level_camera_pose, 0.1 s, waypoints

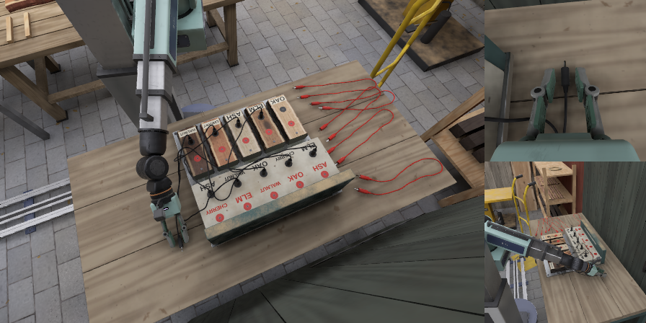R -197 768 89, 26 58 -77, -95 0 -32, 30. Base. Camera 1606, -1 91 41, 100 1 0
R451692272526558423405500468030 B500500500

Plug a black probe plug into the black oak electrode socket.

R451692272526558423405500468000
